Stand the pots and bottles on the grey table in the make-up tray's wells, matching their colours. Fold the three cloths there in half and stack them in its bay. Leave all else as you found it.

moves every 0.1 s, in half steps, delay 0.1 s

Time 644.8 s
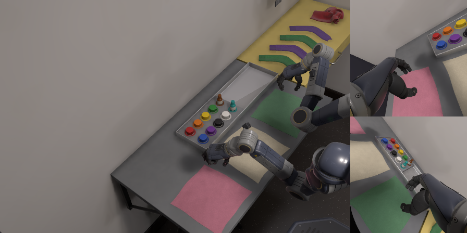C547 R605809572500600500405500530046t515516624i524577625m507577625r490540566l478539559e607797508 L513818481493600504591508458050t515486625i524421626m506421625r490460566l479461560e592821445

L492472525507508511500e471504484
L494474526507508511500e469504483
L498474527507510511500e468504479
L501478531504510509500e468502477
L505484530504512507500e467502475
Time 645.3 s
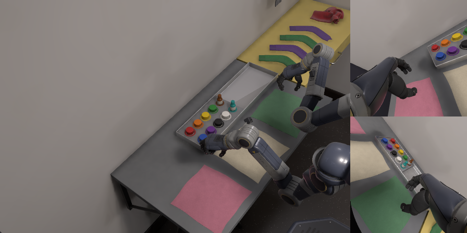C547 R605810572500600500405500530046t515516624i524577625m507577625r490540566l478539559e607797509 L511810488484598511586519452050t515486625i524421626m506421625r490460566l479461560e584822441

L509490527504512507500e468502471
L513498526501512506500e470502468
L516504525501514504500e471500466
L520512522500514500500e473502465
L523520519498512499500e475500465
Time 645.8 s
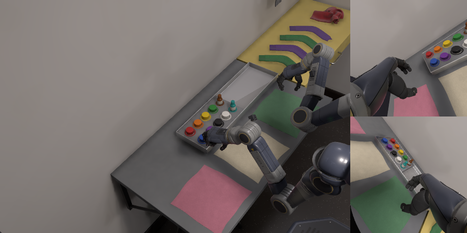C547 R605809572500600500405500530046t515516624i524577625m507577625r490540566l478539559e607797508 L513810496481597514578524442050t515486625i524421626m506421625r490460566l479461560e575823433

L527526516497512497500e479500464
L530532513497512495500e481500464
L531538509494512493500e483500463
L532542504494510493500e485500465
L533544502496510491500e489500466
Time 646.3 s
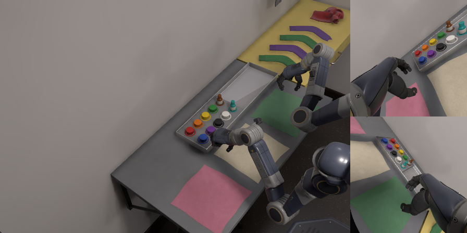C547 R605809572500600500405500530046t515516624i524577625m507577625r490540566l478539559e607797508 L521819500487598511572518433050t515486625i524421626m506421625r490460566l479461560e570823423

L535544500495510489500e490500469
L534542496495508489500e491498471
L532540494493506489500e494498475
L529536493494504491500e495498479
L529532493496504491500e497498480
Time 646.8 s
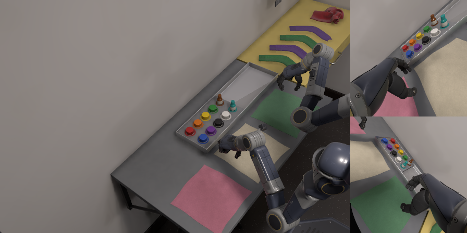C547 R605809572500600500405500530046t515516624i524577625m507577625r490540566l478539559e607797509 L530831500497600506568507427050t515486625i524421626m506421625r490460566l479461560e568823414

L525528494496504491500e498498482
L521522495496504493500e497498486
L515516494e496500491
L509508496499500496500e497500495
L505502497e498498499
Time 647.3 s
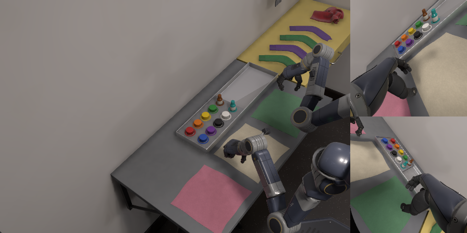C547 R605810572500600500405500530046t515516624i524577625m507577625r490540566l478539559e607797508 L536838498503600504566501425050t515486625i524421626m506421625r490460566l479461560e568823409

hold
L502500500
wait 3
R502496500
R503494503501504498500
R504490507503506495500e508508506
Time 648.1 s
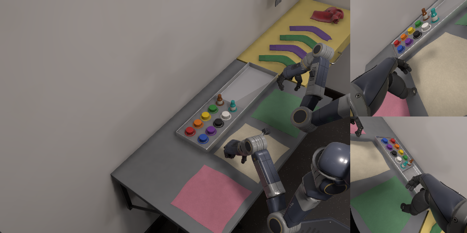C547 R605809572500600500405500530046t515516624i524577625m507577625r490540566l478539559e607797509 L536838498504600503567500425050t515486625i524421626m506421625r490460566l479461560e568823409

R502488510503508495500e511512510
R503486512503510495500e511512512
R501482514505512495500e514512513
R502478516506514492500e518514514
R502478516508516490500e520516516
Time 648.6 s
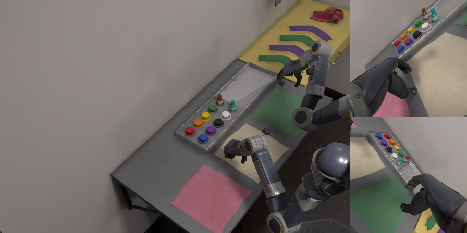C547 R606806575505600503408504538046t515516624i524577625m507577625r490540566l478539559e609799511 L536838498504600503567500425050t515486625i524421626m506421625r490460566l479461560e568823409

R500476516510516491500e521518518
R496476516510518491500e523518519
R493478514510520491500e527518518
R492480510512520491500e531520519
R490482509513520493500e533522519
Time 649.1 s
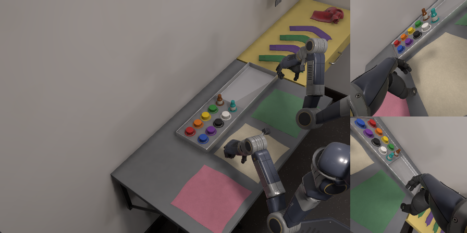C547 R605800580515598510416508554046t515516624i524577625m507577625r490540566l478539559e616804516 L536838498504600503567500425050t515486625i524421626m506421625r490460566l479461560e568823409

R485486508513522493500e534520520
R481490505515520494500e536522520
R478494501516518496500e540522519
R475500498516514500500e544522518
R472508495517510502500e547522515
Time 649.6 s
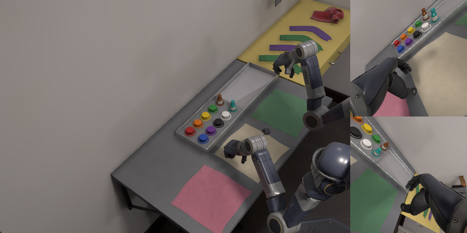C547 R601796583525595519429505570046t515516624i524577625m507577625r490540566l478539559e625810522 L536838498504600503567500425050t515486625i524421626m506421625r490460566l479461560e568823409

R469516489516506504500e549522515
R465524484512500505500e552520512
R464534478506496509500e554520509
R462542470503494512500e553520507
R462548462499492511500e552518504
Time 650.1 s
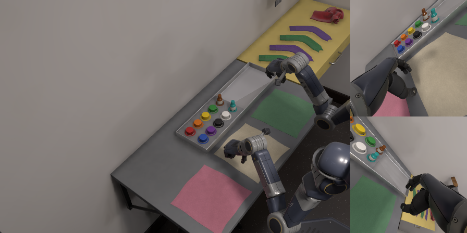C547 R591802580522593529431493572046t515516624i524577625m507577625r490540566l478539559e639816525 L536838498504600503567500425050t515486625i524421626m506421625r490460566l479461560e568823409

R464554453495492512500e549516498
R468558446491492513500e548516494
R473560439488490511500e544514493
R476558436484490510500e539512492
R480556435482492511500e533510492
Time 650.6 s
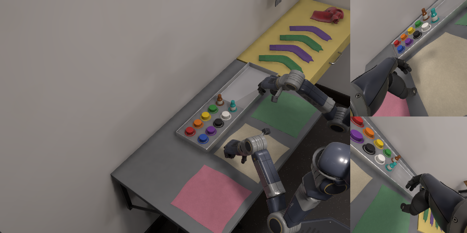C547 R581817567510596525427490567046t515516624i524577625m507577625r490540566l478539559e653820524 L536838498504600503567500425050t515486625i524421626m506421625r490460566l479461560e568823409

R482550434482494509500e531508490
R486546435482496509500e526506489
R489540439482496509500e524506490
R492536442483496506500e518506491
R494528450485498506500e515504492
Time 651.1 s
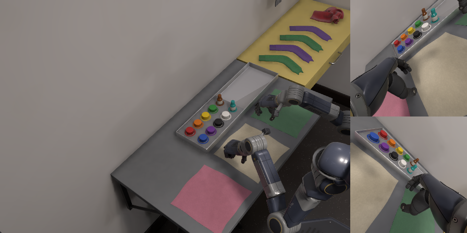C547 R575832548501600508424495565046t515516624i524577625m507577625r490540566l478539559e661823521 L536838498504600503567500425050t515486625i524421626m506421625r490460566l479461560e568823409

R496522458486498503500e511504493
R498516467488498503500e507502496
R498512476492498502500e506502499
R501506485496500501500e504500499
R502500493498500500500
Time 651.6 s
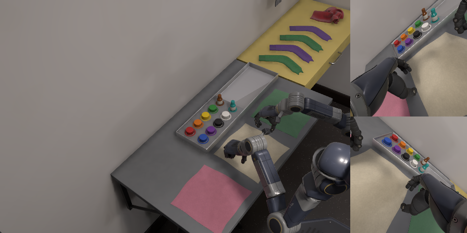C547 R574838538497600497423500563046t515516624i524577625m507577625r490540566l478539559e665824519 L536838498504600503567500425050t515486625i524421626m506421625r490460566l479461560e568823409

hold
hold
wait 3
R500498498
hold
hold
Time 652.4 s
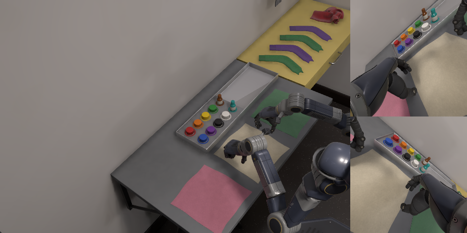C547 R574838537497600496423500563046t515516624i524577625m507577625r490540566l478539559e665824519 L536838498504600503567500425050t515486625i524421626m506421625r490460566l479461560e568823409

hold
R502508500t500502500 L502506500t500498500i499501500m500501500
R502516500t500507499i500498500m500498500r500500499 L502514500500502502500t500494499i499503499m500503499r500500499l500500499
R502524501t500502500i500500501m499500500r500499500 L502522500t500497500i500504500m500503500r500500499l500500499
R502528501t500506499i500497500m500497500r500500499 L502528500500500500500t500497500i500502500m500502500
R504528501t500499500r500500501 L502530500t500492499i500504500m500504500r500500498l500500499
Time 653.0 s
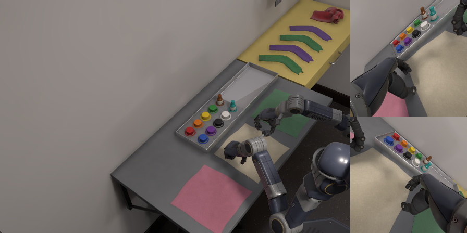C547 R574841537497600496423500563041t515521624i524577625m507576625r490540566l478539559e666825517 L536841498503600503566500425044t515482624i523423625m506423625r490460566l479461559e570824409

R504528501t500503500m500498500r500501500l501500500 L502528500t500498500i500501500m500501500r500500501l500500501
R502526501t500497500r500500501 L502524500t500494499i500504499m500504499r500500499l501500500
R500520500500500502500 L502520500t500503500i501500500m500500501r500500501l500500501
R501516498t500498500 L502516500i500499500m500500501
R501512498 L502512500i500499500m500499500
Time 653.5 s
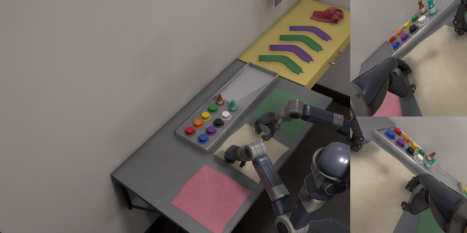C547 R574848537497600496423500563039t515520624i524574625m506574625r490540566l479539559e668827511 L537848499504600503566500425035t516477624i524427625m506427625r490460565l479461559e575826408

R502510500 L501508498
R502506500 L501506498
R502504500 L502506500
R502504500 L502504500
Rm500500501
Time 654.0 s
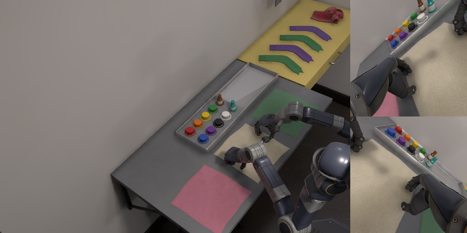C547 R574851537496600496423500563040t515520624i524574625m506574625r490540566l479539559e669827509 L537851499503600503566500425039t515481624i524426625m506426625r490460566l478461559e577826407

Rt500500501 Lt500500501m500500501
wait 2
Rt499499500
Lt499501500m500499501
Rt499501500i500498500m500499500 Lt500499499i500502500m500501500
Rt500506499m500498499r500500499 Lt500494499i500501500m500502499
Rt500511498i499496500m500495499r500500497l500501498 Lt500490498i499503500m500504499r500499498l501500498
Rt501515497i499495499m500493498l500500497 Lt501486498i499504500m500506499r500500497
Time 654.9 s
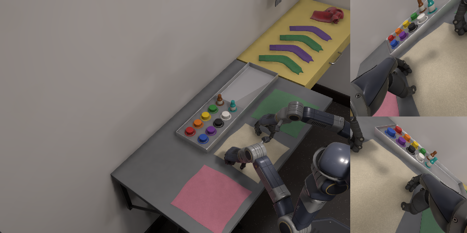C547 R574851537496600496423499563039t515520624i524573625m506574625r490540566l479539559e669827509 L536851499503600503566500425038t515480624i524427625m506426625r490460566l478461559e577826407

Rr500500497 Ll501499497
Rt501512498i500494499m500493499r500500497l501500498 Lt501487497i500506499m500508498r500500497
Rt500505499i500497500r500500497l501501498 Lt500493499m500507499r500500497l501500498
Rt500507498i500495499m499493499r500500497l501501498 Li500505499m500506499r500500497l500500498
Rt499488503i501502501m500501502r500500502l500500502 Lt499512503i501499501m500498502r500500502l500500503
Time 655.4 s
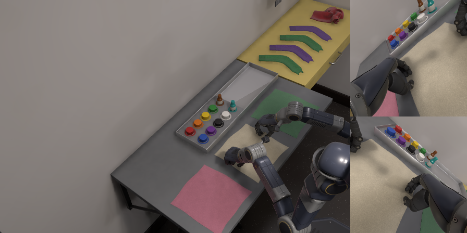C547 R574851538496600496423499563015t516537621i523566624m507567624r490540562l479540556e669827509 L536851499503600503566500425014t516462621i523433624m506434623r490460562l479460556e577826407

Rt499489503i501501501m500501502r500500505l500499505 Lt499511503i501499501m500499502r500500505l500501504
Rt499494502i500503501m500502501 Lr500500503l500500502
Rt499496501i500500501m500501501 Lt499505501r500500502l500500502
Rt500503500i500499500m500499500 Lt500499500r500500501
Rt501510498i499495499m500496499r500500498l500500498 Lt500492498i499504499m500503499r500499500l501500500
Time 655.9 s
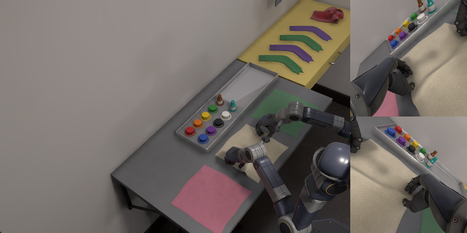C547 R574851537496600496423499563021t515530623i524567625m506565624r490540566l479539560e669827509 L537851499503600503566500425021t515471624i524433625m506435625r490460565l479461559e577826407

Rt501517495i499492498m500493498r500500497 Lt501486496i499507498m500506498r500500497l500500497
Rl501500497 Lt501486496l501500497
Rt501513495i499493498m499492498r500500497l501501497 Lt502484494i499508498m499509497r500500497
Rt501507498r500500497 L501500498r500500497l501500498
Rt500503499i500496499m500496499l500500498 Lt498513504i501496502m500498502r499500504l500500503
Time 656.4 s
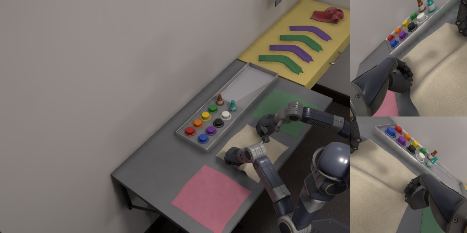C547 R574851538496600496423500563000t516546619i523560624m506559623r490540562l479540556e669827509 L537851499504600503566500425000t517453619i523442623m506442622r491460562l479461556e577826407

Rt500500501i500497500m500498500r500500497l500500498 Lt499511505i501496502m500496503r499500504
Rm500498500l500500498 Lt498513505i501498502m501497503
Rr500501497l500501498 Lt500502501i500498501
Rt500500501l500501498 Lt500495499i499502500m500502500r500499498l500500498
Rt500498501i500499500 Lt501491498i499503499m500503499r500500497
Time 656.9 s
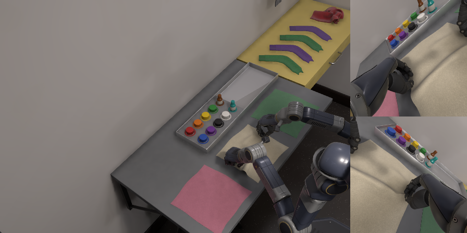C547 R574851537496600496423500563000t516546620i523558624m506558623r491540558l479540553e669827509 L537851498503600503566500425007t516463623i523440625m506442624r490460565l479461559e577826407

Rt500499501m500498500r499501499l500501499 Lt501491498i500504499m500503499l501500497
Rt500503499i500497499m500496499 Lt501490496i500505498m500505498r500500497l501499497
Rt501507497i500495498m500495498r499502499 Lt500494498r500500497
R501502498t502514494i499491497m500491496 Lt499508503i500499501m500499502r500500504l500501503
Li500500502l500501504
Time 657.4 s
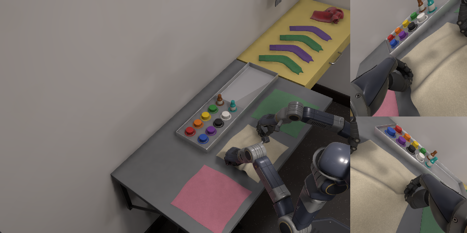C547 R574851538496600496423500563000t516546621i523557624m506557624r490542557l478541552e669827509 L537851499504600503566500425000t516453621i523443624m506445623r490460561l479460555e577826407

hold
Rl500500499 Lt500499500i500499500m500500501r500500501
Rt502516493i498491497m499490496 Lt501489496i499503498m500505498r500499498l500500498
Rt502516492 Lt502480492i499508496m499509496r500500497
Rt502517492 Lt503477489i498510496m499511494r500500497l501500497
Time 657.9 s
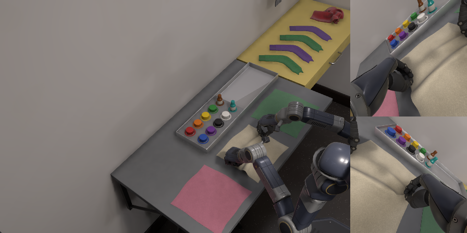C547 R574851537496600496423500563000t516547621i523555624m506556624r490543556l478541551e669827509 L537851498503600503566500425000t516455622i523444624m506446624r490460565l479461558e577826407

Ri498490496m499489495 Lt502481491r500500497l501499497
Rt502517492 Lt499507503i501499501m501499502r500500503l500500503
Lt499506504i501501502m501500503
Lt499504503i501502501m501501502
Rt502518491 Li500504500m500503501
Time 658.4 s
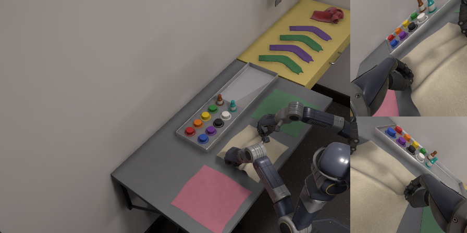C547 R574851537496600496423499563000t516547621i523554624m506555624r490543556l478541551e669827509 L536851498503600503566500425000t516456624i524445625m506449625r490460566l478461559e577826407

Rm500489494 Lt499497501i500506500m500504501
hold
Li500506499m500501500
Ri498490496 Lt500490496i498508497m499505497r500500499l501500499
Lt501479491i496512495m499510494r500500497l501500497
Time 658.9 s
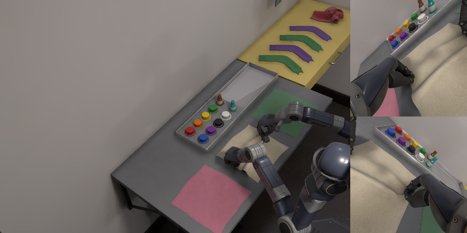C547 R574851537496600496423499563000t517547621i523554624m507555624r490543556l478541551e669827509 L536850499503600504566501425000t516457626i525448626m507452626r490460566l478461560e576826407

Lt502469485i494516493m498515491
Lt502469485r500500497l501500497
Lm497512493r500500497l501500497
hold
Lr500500497l500500498
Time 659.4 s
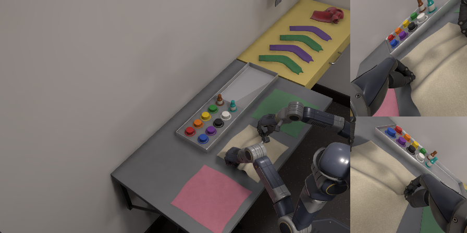C547 R574851537496600496423499563000t517547621i523554624m507555624r490543556l478541551e669827509 L537851498504600503566500425000t516452624i527452625m506456624r490460562l479461556e577826407

Lr500500497l500500498
Ll500500498
Lr500499497l500499498
Rt501515492i499491496m498490495l500500501 Lt502476489i493511495m499508495r500499499
Rt500504498i500497499m499496498r500500503l501498502 Lt500491495i496502498m500498498r500500502l500500502
Rt499490502i501504500m499504500r500498507l501498505 Lt499509500i498492500m500489501r500500507l500501506
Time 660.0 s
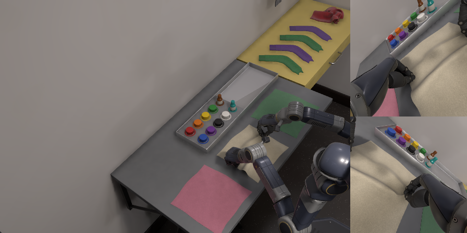C547 R574851537496600496423499563000t516547621i523554624m507555624r490543556l478541551e669827509 L537851498504600503566500425000t516452624i525451625m506456624r490459558l479460552e577826407

Rt499485503i500507501m500506501r500498508l501498507 Lt500511500i500490500m501482503r500500505l500501504
Rt499483504i500508502m500507502 Lt499519501i499489500m501486503r500500504
Rm500507502r500499503l500500504 Lt499515502i500489500m501487503r500500502l500500502
Rt499490502m500507502r500500502 Lt499511501i499491500m500493501
Rt499492502i501503501m500506502 Lt499507501i499495500m500495501r500500502
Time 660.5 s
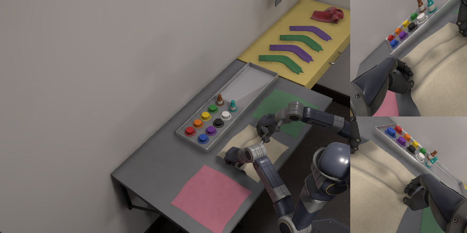C547 R574851537496600496423500563011t516535624i523561625m506560624r490540565l478539559e669827509 L537851498504600503566500425010t516465623i524438625m506441624r491460565l478461558e577826407

Rt499486501i501508500m500511502r500500501 Lt499512501i500496500m500490501l500500501
Rt499486501i501509500m500511502 Lt499513501i500499500m500489501
Rt499486501i500508500m500511502 Lt499513501m500489501
Rt499490500i500505500 Lt499510501i500500501m500493502
Rt500486500i500509500m501513501 Lt499513500i500495500m500490501
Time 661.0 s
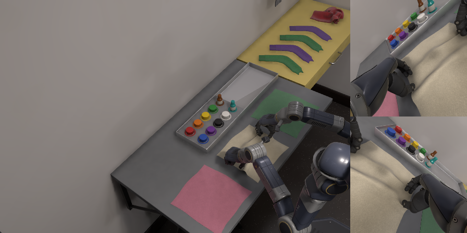C547 R574851537496600496423500563026t515526624i524567625m506567625r490540566l478539559e669827509 L537851499503600503566500425026t515474624i523434625m506431625r491460566l478461559e577826407

Rt500485500i500510500m501513501 Lt499512500i500495500m500490501
Ri500510500m501512501 Lt500510500i500495500
Lt500502500i500499500m500495501
Rt499500500i500502500m500501500r500500499 Lt501490500i500504500m500503500r500500499
Rt500511499i500496500m499494499r500500497l501500498 Lt502479498i499508499m500508499r500500497l501499498
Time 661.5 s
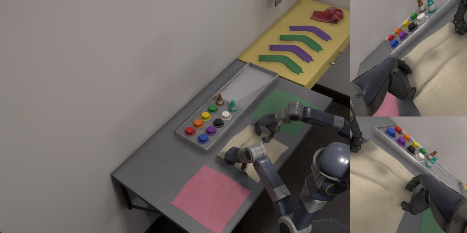C547 R574851537496600496423499563038t516522623i523572624m507575625r490540566l478539559e669827509 L537851498503600503566500425041t514484624i523429625m506426624r491460566l478461559e577826407

Rt501521496i500491499m499489498 Lt503470493i499513497m500513497
Rt502525493i499488498m499486497r500500497l501501497 Lr500500497l501499497
Rt501516495i499493499m500490498l501500499 Lt501488496i500504498m500505498l501500499
Rt500496501i500503501m500501500r500500501l500500501 Lt499508503i500494502m500495502r499500501l500501501
Rt498477506i501513503m501511503r500500502 Lt498522506i501486503m500488503l500500502
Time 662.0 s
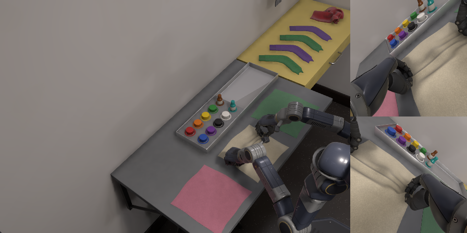C547 R574851537496600496423500563002t517546618i522561623m506563622r490540563l479540557e669827509 L536851499504600503566500425001t517456618i523441622m506438622r491460562l479460557e577826407

Rt498473506i502515502m500513503l500500502 Lt498525505i501484502m500487503r500500502l500500502
Ri501514502m500512503r500500502l500500502 Lt499518503i501485501m500488502r500500502l500500502
Rt499488501i501510501m500510502 Lt500511501i501489500m500491501r500500502
Rt500491501i500503501m500508502 Lt500508501i500496501m500493502
Rt500491501i500499500m501508502 Lt500508500i500501500m500494501
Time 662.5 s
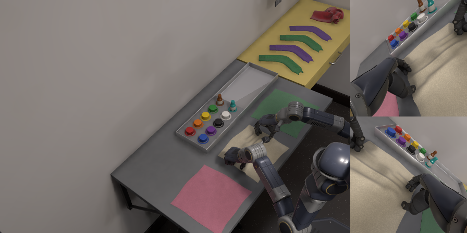C547 R574851537496600496423500563040t515521624i524578626m506574624r490540566l479539560e669827509 L536851499503600503566500425042t515479624i524421625m506424625r490460566l479461560e577826407

Rt500492501 Li500503500
Rt500493500 Lt500506500m500496501
Rm500506501
Ri500499500 Lt500497500i500501500m500499501
Lt501490500i499503500m500503500r500499498l500500498
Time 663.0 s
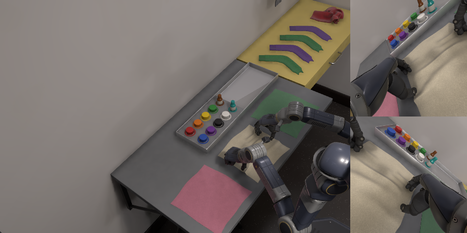C547 R574851537496600496423499564048t515514624i524577626m506576625r490540566l478539560e669827509 L537851498503600503566500425048t515486624i524423625m506423625r490460566l479461560e577826407

Rt500503500i500498500m500501501 Lt501484498i499506499m500505499r500500497
Rt500509499i500496499m500497500r500500498l500500498 Lt501485498m500506499l501500497
Rt501512499i500495499m500495499r500500497l501500497 Lt500490498r500500497
Lt500498500i500502500m500503500r500500497l501499497
Rt500506500m500496500r500500497l501501497 Lt500502501
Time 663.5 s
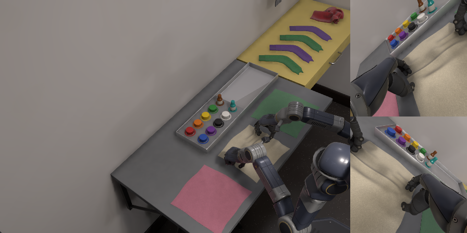C547 R574851537496600496423499563038t515521624i524572625m506575624r490540564l479539558e669827509 L536851499503600503566500425027t516471622i523429624m506427624r490460562l479461557e577826407

Rt500503500r500500497 Lt500504501i501500501r500500497l500500498
Rt500501500l500500498 Lm500502501r500499498l500500499
Ri500499500r500501498l500500498 Lr500499500
Rr500501499l500500499 Lt500502501r500499502l500500501
Rt499500500r500501501l500500501 Lt500502501l500500502
Ri500501500r500500502l500500502 Lr500500502
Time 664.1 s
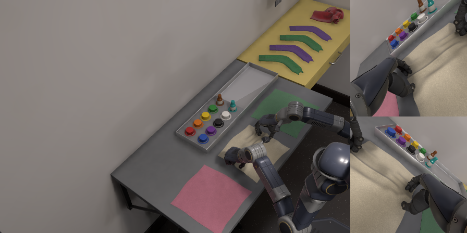C547 R574851537496600496423500563035t515522624i524571625m506572625r490541560l479540554e669827509 L536851499503600504566501425030t515474624i524429625m506428625r490459560l479460554e577826407

Rr500500502l500500502 Lr500500502l501500502
Ri500501501r500500502l501500502
Rt500499501 Lr500501502l500501502
Rt500499500r500500502l501499502
Rm500499501
Ri500499500
R501500498 L502500500r500500501
R501494498 L504494499
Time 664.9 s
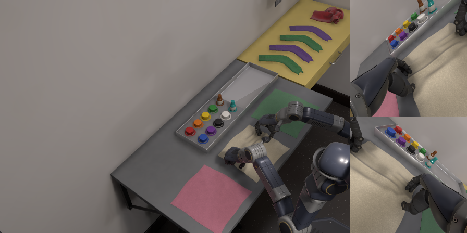C547 R574851538496600496423499563036t515521624i524571626m506572625r490541564l479539558e669827509 L536851499503600504566501425031t515474624i524429625m506428625r490460564l478461558e577826407

R501490498t500498500i500502500m500501500 L503488497t500504500i500498500m500499500
R502486500t500492501i500510500m500509500r500499501l500500501 L501484498t500511501i500490501m500491501l501500501
R504486499t500485501i500517500m500516500 L504488499t500518500i500483500m500483500r500500501
R507490494t500485500i500517500m500517500r500500502l500500501 L508492500t500518500i500483500m500483500
R510496491m500511500r500500501 L510496500l500500501
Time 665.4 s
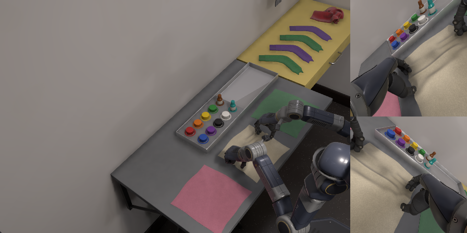C547 R574848537496600496423500563051t515514625i524580626m506580626r490540565l479539559e668827510 L537848498504600503566500425049t515485625i524420626m506421626r490460565l479461559e575826408

R512498491 L512498499
Rt500498500 L510500498
R503502497
hold
R501502498 L500502500
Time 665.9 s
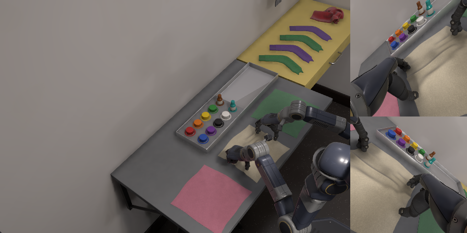C547 R576848536496600496423500563072t515503624i524590626m506590626r490540566l479539559e669828507 L539848498504600503566500425072t515497624i524410626m506410625r490460566l479461560e577826408

R501502498
R502504500 L502504500
R502504500 L501504498
R502504500 L501506498
R501506498 L502506500
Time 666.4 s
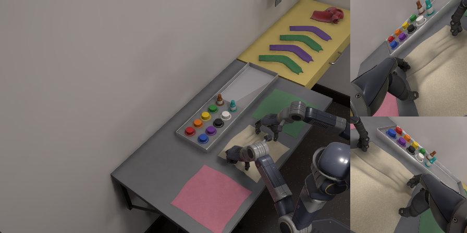C547 R576849536496600496423500563072t515503624i524590626m506590626r490540566l479539559e669828506 L539849498504600503566500425072t515497624i524410626m506410625r490460566l479461560e577826408

R501508498 L502508500
R502508500 L501508498
R502508500 L500508498
R502508500
L501506498
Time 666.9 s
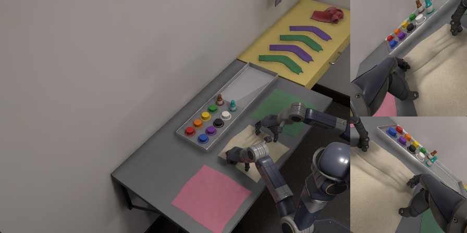C547 R576851536496600496423499563072t515503624i524590626m507590625r490540566l479539559e670828504 L539851499503600504566501425072t515497624i524410626m507410625r490460566l479461560e579827407

hold
hold
Rt500503500i500497500m499498500 Lt500499500
Rt500509500m499496500r500500499l500500499 Lt500492500i500503500m500504500r500500499l500500499
Rt500518500i499493500m499491500r500500497l500500498 Lt500484500i499507500m500507500r500500497l501500497
Rt501524499i499491500m499488499l501500497 Lt500479499i499509500m499510499
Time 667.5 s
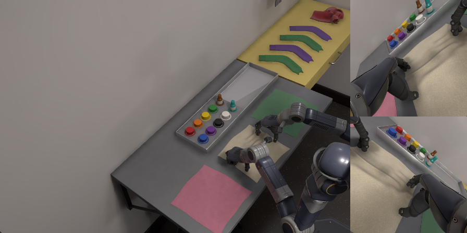C547 R576851536496600496423499563070t515504624i524588626m507590625r490540566l479539559e670828504 L539851498503600504566501425070t515495624i524411626m507410625r490460565l479461559e579827407

Rt501526498i499490500m500486499r500500497 Lt501476498i499510500m499513499r500500497
Rt501523497i500491499m500488498r500500497l501501497 Lt501478497i500509499m499512499r500500497l501500497
Rt501517497i500494499m500492499r500500497 L499506502t501485498i500507499m500508500
Rt500510498i500495499m500495500r500500497l500500498 Lt500494499i500506499m500506500r500500497
Rt500505500m500497501r500500497l500500498 Lt499501501i500505500r500500497l500500498
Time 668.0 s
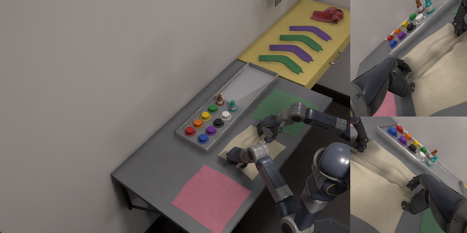C547 R576851535497600496423500563036t516524623i523575625m506573623r490540561l479540555e670828505 L539851499503600504566501425032t516471622i523423625m506424624r491460561l480461555e579827408

Rt500500501i501498500l500500498 Lt499503501m500503501
Rt500499501m500500501 Lt499503501r499499499l500499499
Rt499496501i501502501m500502501r500500501l500500501 Lt499507501i500499500m500500501r499499501l500500501
Rt499491501i500505501m500506501r500499503l501499503 Lt499511501i501495500m500496500r500500503l500500503
Rt499488501i500507501m500509501r499501505l500499505 Lt499513501i501493501m500494501r500500507l500500506
Rt499487501m500509501r500500504 Lt500513501m500493501l500500505
